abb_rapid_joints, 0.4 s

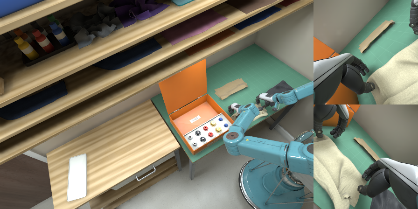R joints 55 30 -92 102 13 -70 86, 446 -91 35, 1 0 -100, 100 5 1, 25, tips 15 27 124, 21 66 125, 4 68 126. L joints 58 29 -89 94 20 -65 79, 484 102 35, -4 0 -100, -100 4 4, 35, tips 15 -22 124, 22 -71 126, 4 -72 125. Torso joints 367. Base. Camera 115 719 1178, 54 -14 -83, -47 -87 -16
T_ROB_R: MoveAbsJ [55.2,30.1,-92.3,102.2,12.5,-70.4,85.9], vmax, fine, tool0;
T_ROB_R: g_MoveTo 24.6;
T_ROB_R: Set_thumb [15.1,27.5,123.9];
T_ROB_R: Set_index [20.9,66.4,125.2];
T_ROB_R: Set_middle [4.1,67.7,125.8];
T_ROB_L: MoveAbsJ [57.5,28.9,-89.3,93.8,20.4,-65.4,79.0], vmax, fine, tool0;
T_ROB_L: g_MoveTo 34.5;
T_ROB_L: Set_thumb [14.8,-22.0,124.2];
T_ROB_L: Set_index [21.5,-71.5,125.7];
T_ROB_L: Set_middle [3.8,-71.6,125.3];
Set_torso [366.8];
Set_base [0.0,0.0,0.0];

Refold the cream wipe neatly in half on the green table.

T_ROB_R: MoveAbsJ [54.6,29.6,-92.6,101.1,11.7,-69.6,86.2], vmax, fine, tool0;
T_ROB_R: g_MoveTo 26.6;
T_ROB_R: Set_thumb [15.2,26.1,123.9];
T_ROB_R: Set_index [20.9,67.5,125.2];
T_ROB_R: Set_middle [4.1,67.6,124.9];
T_ROB_L: MoveAbsJ [56.9,28.3,-89.3,92.3,19.8,-64.2,78.9], vmax, fine, tool0;
T_ROB_L: g_MoveTo 34.6;
T_ROB_L: Set_thumb [15.0,-21.7,124.2];
T_ROB_L: Set_middle [3.9,-71.7,125.3];
Set_base [-0.2,0.0,0.0];
